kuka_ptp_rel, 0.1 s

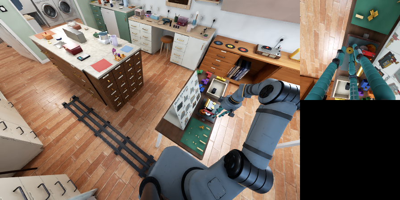R joints 29 -36 49 92 -13 46 -63, 608 -30 87, 0 -1 -100, -85 52 -1, 30. Torso joints 859. Base. Camera -1 210 821, 47 32 -82, 57 -82 0

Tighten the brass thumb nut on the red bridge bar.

PTP_REL {A1 0.08, A2 -0.13, A3 0.27, A4 -0.35, A5 -0.19, A6 0.21, A7 -5.39}
GRIP(14.8)
